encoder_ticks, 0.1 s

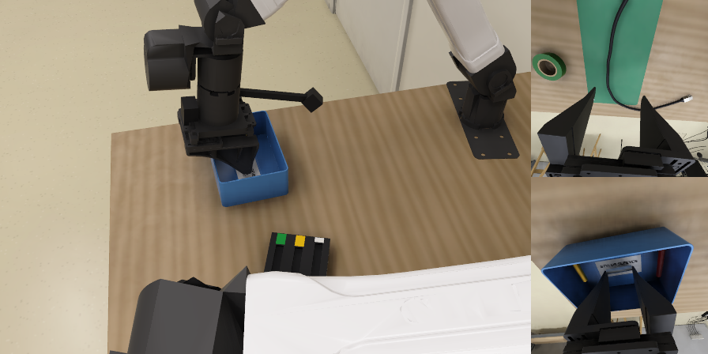R joints 15 33 84 55 90 1, 447 -195 21, 14 3 -99, -25 97 0, 40. L joints 1 24 78 77 90 4, 398 292 109, 2 0 -100, -6 100 0, 75. Camera 392 412 599, 3 -70 -71, -100 0 -4
2221,2425,2998,2677,3076,2054,40,2057,2317,2941,2922,3072,2096,75

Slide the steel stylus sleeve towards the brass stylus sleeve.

2221,2427,2995,2682,3077,2054,40,2057,2317,2941,2922,3072,2096,75
